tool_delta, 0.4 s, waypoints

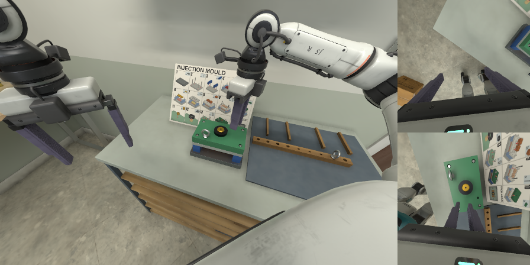R 129 300 349, 0 100 0, 62 0 79, 24. L -250 266 209, 0 100 0, 92 0 40, 128. Base. Camera 489, 0 70 71, 100 0 0

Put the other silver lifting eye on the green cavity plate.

R379581503500499549500 L500500500500500500500 B500500500
